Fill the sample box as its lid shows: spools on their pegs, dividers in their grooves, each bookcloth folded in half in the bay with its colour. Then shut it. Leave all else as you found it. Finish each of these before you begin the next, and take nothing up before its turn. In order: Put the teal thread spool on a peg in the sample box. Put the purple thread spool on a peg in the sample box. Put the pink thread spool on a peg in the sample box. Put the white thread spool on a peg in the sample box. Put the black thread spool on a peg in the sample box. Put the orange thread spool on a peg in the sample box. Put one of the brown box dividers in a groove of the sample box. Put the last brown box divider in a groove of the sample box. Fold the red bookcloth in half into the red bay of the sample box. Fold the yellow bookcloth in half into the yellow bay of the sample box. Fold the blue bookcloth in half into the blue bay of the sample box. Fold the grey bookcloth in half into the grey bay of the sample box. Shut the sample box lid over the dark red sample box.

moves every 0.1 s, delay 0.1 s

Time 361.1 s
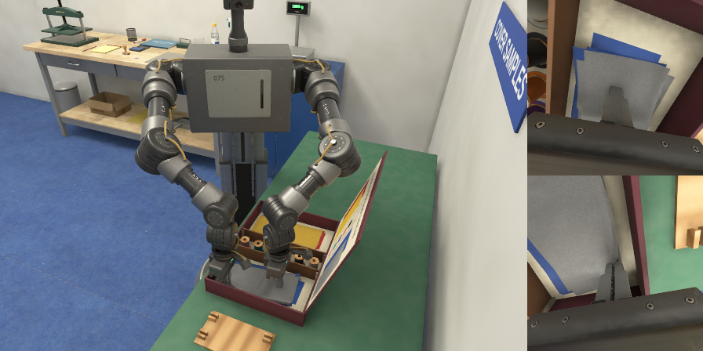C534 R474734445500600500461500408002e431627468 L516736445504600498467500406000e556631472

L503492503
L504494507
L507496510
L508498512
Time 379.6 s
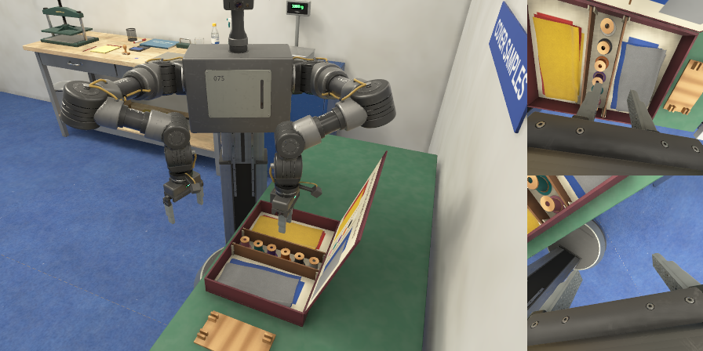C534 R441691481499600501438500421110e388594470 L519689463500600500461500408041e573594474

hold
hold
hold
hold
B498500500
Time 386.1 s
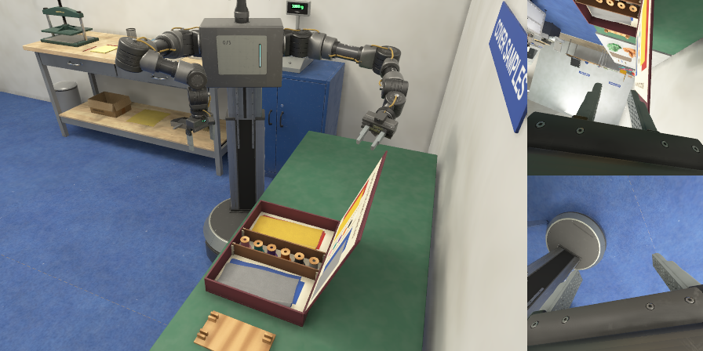C534 R438690592499600501438500421110e385594582 L588649519443532424582513444041e629615636

L526486482498488513500e498509498
L523488484498489511500e498507498
L519491488498491509500
L513493491498493506500
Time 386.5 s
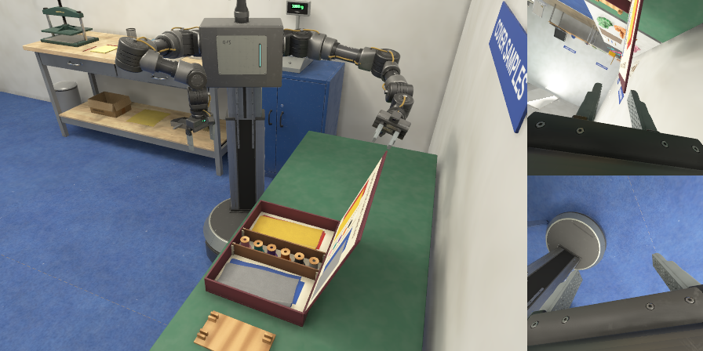C534 R438691592499600501438500421110e385594582 L598644512452521415587527457041e628617635

L508494494498496504500
L503498497499498502500
L501499499
hold
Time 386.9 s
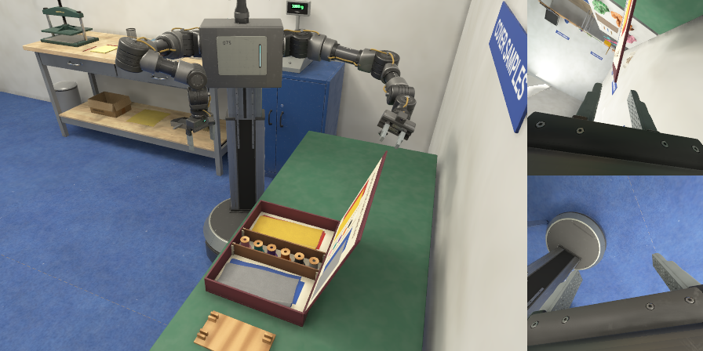C534 R438691592499600501438500421110e385594582 L602642509456516412587531463041e628619634

hold
L499500498
L497501494501500500500
L495501490
L493502488
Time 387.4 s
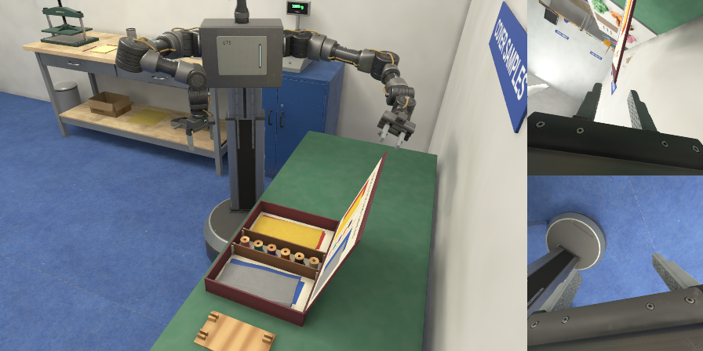C534 R438691592499600501438500421110e385594582 L602642508456517412587532463041e628619633

L492503486
L492503484500500500493
L492503483
L491503483500500500487
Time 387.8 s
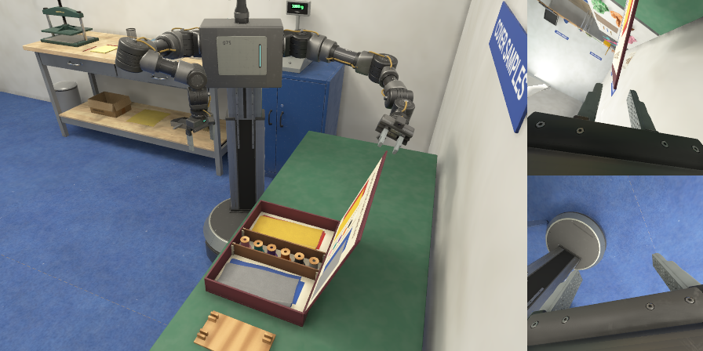C534 R438691592499600501438500421110e385594582 L599643502456517412587532463034e624620628

L491503485
L493502487500500500491
L495501490
L496501493
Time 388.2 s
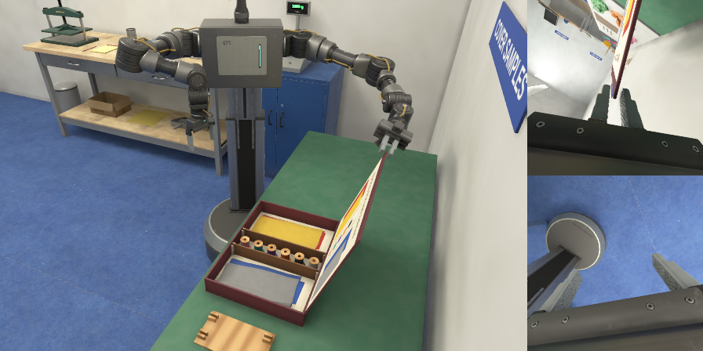C534 R438691592499600501438500421110e385594582 L596644496456517412587532463017e620621622

hold
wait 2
L500499500
L498499501499499499500
L496498502499500498500
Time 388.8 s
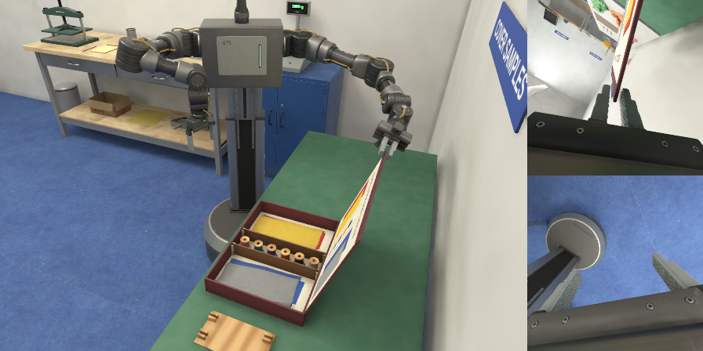C534 R438691592499600501438500421110e385594582 L595645495456517412587532463017e619622620

L493497503499500497500
L491496504498501497500
L488496505498501496500
L485495507498501495500
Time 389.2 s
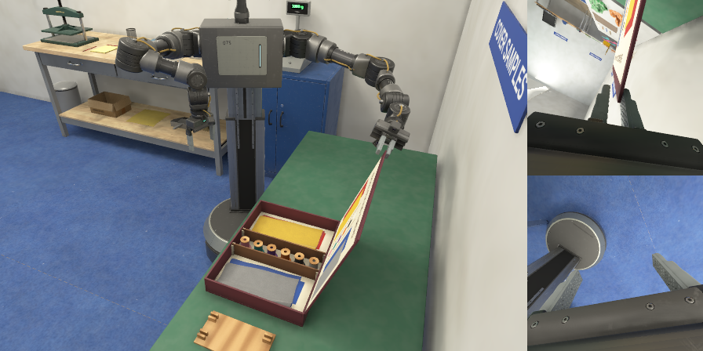C534 R438691592499600501438500421110e385594582 L593644495457517411588528462017e620621621

L483494507497501494500e504493504
L481495508497501494500
L479495509497501493500
L477496510497501493500
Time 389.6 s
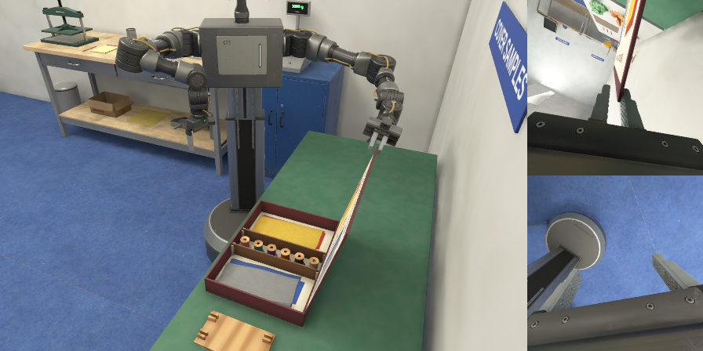C534 R438690592499600501438500421110e385594582 L587642498457517411590520460017e621619623

L476496511496501492500
L474497512496502492500
L472497512496502491500
L470498512496502490500
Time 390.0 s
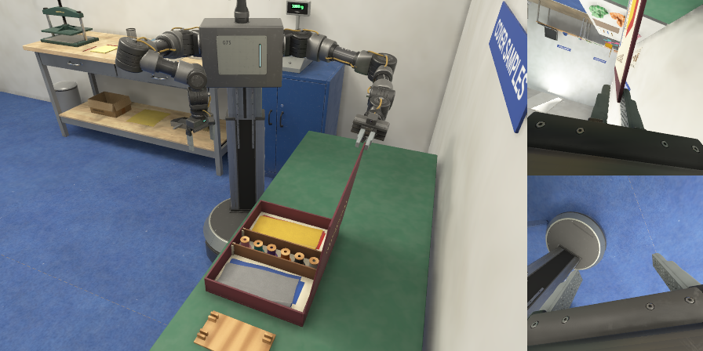C534 R438691592499600501438500421110e385594582 L577641502458517411591508458017e623619625

L469500513496502490500
L468502514495502489500e500497499
L468503514495502489500
L466504514496502489500
